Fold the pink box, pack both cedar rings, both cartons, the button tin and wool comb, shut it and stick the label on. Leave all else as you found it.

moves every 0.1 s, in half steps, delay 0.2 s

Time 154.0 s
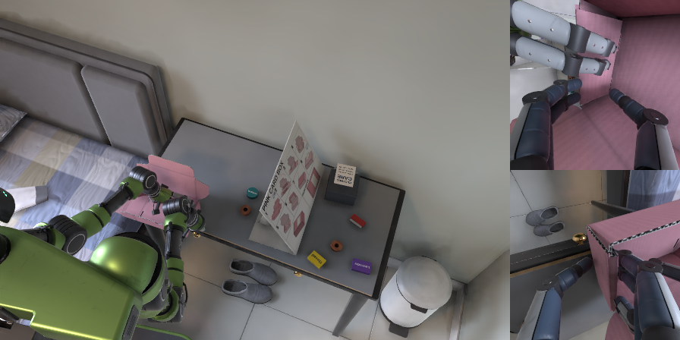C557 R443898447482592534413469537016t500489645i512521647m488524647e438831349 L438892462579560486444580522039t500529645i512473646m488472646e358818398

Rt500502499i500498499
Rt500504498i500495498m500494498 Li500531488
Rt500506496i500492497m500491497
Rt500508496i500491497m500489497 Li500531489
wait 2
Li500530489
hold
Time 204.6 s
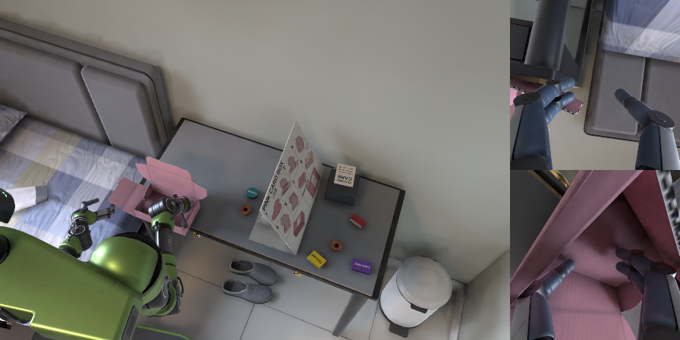C557 R426900463477592531412494453059t500461646i512537647m488538647e436830354 L351905474537549579408507538058t500538645i512463647m488462647e329833350

Ri500502501 L517476507464518471500m500501500
Rt500501500 L518480508464522473500
L519482506462528477500
L519484506464530478500
L518484505464532478500
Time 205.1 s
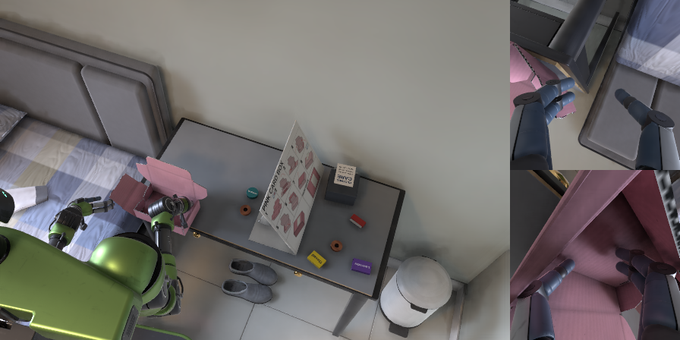C557 R426900463477592532412494453059t500461646i512537647m488538647e436830354 L353900474552557564415533541058t500538645i512463647m488463647e330833352

Rt500500501 L518484505464532478500m500499500
Ri500503501 L519484503463532480500
L521484503464534482500
L522484501464536487500m500498500
L525484500466538488500
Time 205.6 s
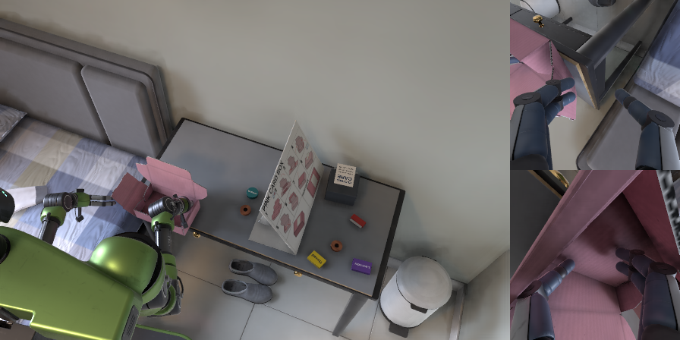C557 R426900463477592531412494453059t500461645i512537647m488538647e436830354 L357897475573559534432557546057t500538645i512463647m488464647e330832364

L525484500466538491500
Ri500503501 L525484500466538491500m500498500
Rt500499500 L527484501467538493500
L529484502467538493500m500498500
Ri500504501 L536484506467538493500
